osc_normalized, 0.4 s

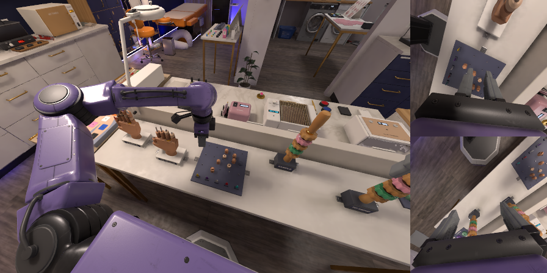R 320 -299 395, 0 0 -100, 50 87 0, 94. L 455 157 171, 0 1 -100, 95 30 0, 27. Base. Camera 123 26 619, 61 22 -76, 34 -94 0

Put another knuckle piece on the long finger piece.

[0.000, 0.000, 0.000, 0.000, 0.000, 0.000, -1.00, 0.046, -0.448, -0.352, -0.002, 0.005, 0.254, 0.42, 0.000, 0.000, 0.000]
